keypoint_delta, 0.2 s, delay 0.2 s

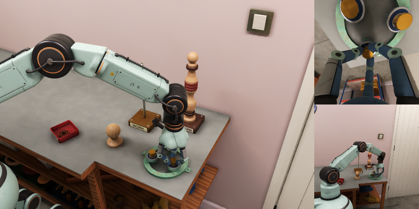R 42 718 688, -1 100 -1, 98 1 21, 18, tips 0 -15 147, 20 0 146, -7 14 144. Base. Camera 1496, -1 57 82, 100 2 0

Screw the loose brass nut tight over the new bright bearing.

R500499503483501498520501505t500487500i507510501m486505501 B500500500
